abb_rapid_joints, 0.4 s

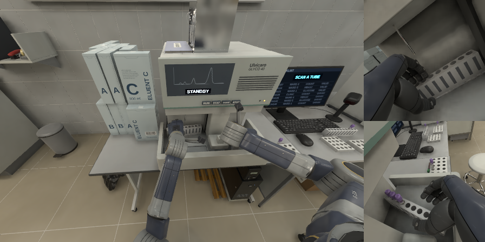R joints 51 74 -86 109 23 -110 159, 538 -315 145, 72 -5 -69, -16 -98 -9, 43, tips 16 18 125, 21 76 125, 4 76 125, -12 77 122, -27 79 109. L joints -54 33 29 88 -41 -50 28, 616 -30 102, 55 -7 -83, -84 -5 -55, 43, tips 15 -18 125, 21 -75 126, 4 -76 125, -12 -76 122, -27 -78 109. Torso joints 499. Camera 118 -7 574, 78 -5 -63, -7 -100 0
T_ROB_R: MoveAbsJ [50.9,74.4,-86.0,108.9,23.0,-110.3,159.0], vmax, fine, tool0;
T_ROB_R: g_MoveTo 43.2;
T_ROB_R: Set_thumb [15.6,17.7,124.7];
T_ROB_R: Set_index [20.8,75.8,125.3];
T_ROB_R: Set_middle [4.2,76.1,125.0];
T_ROB_R: Set_ring [-12.2,77.0,121.7];
T_ROB_R: Set_little [-27.5,79.3,109.3];
T_ROB_L: MoveAbsJ [-53.8,33.5,29.2,87.7,-41.1,-49.7,27.7], vmax, fine, tool0;
T_ROB_L: g_MoveTo 42.8;
T_ROB_L: Set_thumb [14.7,-17.9,124.7];
T_ROB_L: Set_index [20.8,-75.2,125.6];
T_ROB_L: Set_middle [4.1,-76.3,125.0];
T_ROB_L: Set_ring [-12.2,-76.3,121.6];
T_ROB_L: Set_little [-27.4,-77.8,109.3];
Set_torso [498.6];

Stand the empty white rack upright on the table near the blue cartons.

T_ROB_R: MoveAbsJ [50.2,73.9,-86.3,107.2,22.4,-110.0,159.4], vmax, fine, tool0;
T_ROB_R: Set_thumb [15.5,17.7,124.7];
T_ROB_R: Set_index [20.8,76.2,125.5];
T_ROB_R: Set_middle [4.2,76.5,124.8];
T_ROB_R: Set_ring [-12.2,76.8,121.6];
T_ROB_R: Set_little [-27.5,78.3,109.3];
T_ROB_L: MoveAbsJ [-53.7,34.0,29.2,87.7,-40.5,-50.9,26.9], vmax, fine, tool0;
T_ROB_L: g_MoveTo 38.1;
T_ROB_L: Set_thumb [14.5,-18.1,124.7];
T_ROB_L: Set_index [20.8,-74.9,125.6];
T_ROB_L: Set_middle [4.1,-67.4,123.4];
T_ROB_L: Set_ring [-12.3,-76.2,121.5];
T_ROB_L: Set_little [-27.5,-78.3,108.8];
